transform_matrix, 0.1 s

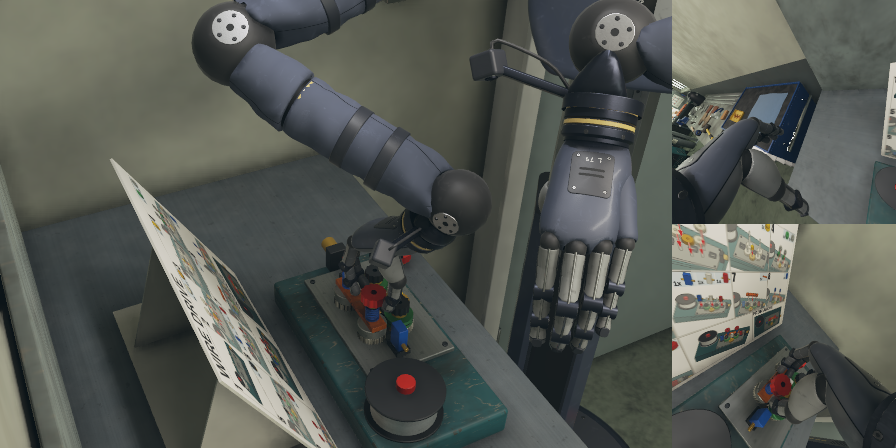R 309 -277 1009, 1 0 -100, -50 -86 0, 36, tips 15 22 124, 24 72 125, 6 72 125, -10 41 65, -21 39 59. L 503 -77 1239, 0 0 -100, -100 0 0, 96, tips 15 12 123, 21 -106 124, 4 -106 125, -13 -107 122, -28 -104 102. Camera 1074 -126 1739, -76 -20 -62, -26 97 0
right matrix: 0.863 -0.505 0.006 0.309 -0.505 -0.863 0.001 -0.277 0.005 -0.004 -1.000 1.009; gripper: 0.036; thumb: 0.015 0.022 0.124; index: 0.024 0.072 0.125; middle: 0.006 0.072 0.125; ring: -0.010 0.041 0.065; little: -0.021 0.039 0.059
left matrix: 0.000 -1.000 0.000 0.503 -1.000 0.000 0.001 -0.077 -0.001 0.000 -1.000 1.239; gripper: 0.096; thumb: 0.015 0.012 0.123; index: 0.021 -0.106 0.124; middle: 0.004 -0.106 0.125; ring: -0.013 -0.107 0.122; little: -0.028 -0.104 0.102

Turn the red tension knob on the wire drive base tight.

right matrix: 0.998 -0.066 0.002 0.308 -0.066 -0.998 -0.001 -0.278 0.002 0.001 -1.000 1.008; gripper: 0.027; thumb: 0.015 0.025 0.124; index: 0.024 0.069 0.125; middle: 0.006 0.068 0.125; ring: -0.010 0.040 0.066; little: -0.021 0.039 0.060
left matrix: 0.000 -1.000 0.000 0.503 -1.000 0.000 0.000 -0.078 0.000 0.000 -1.000 1.239
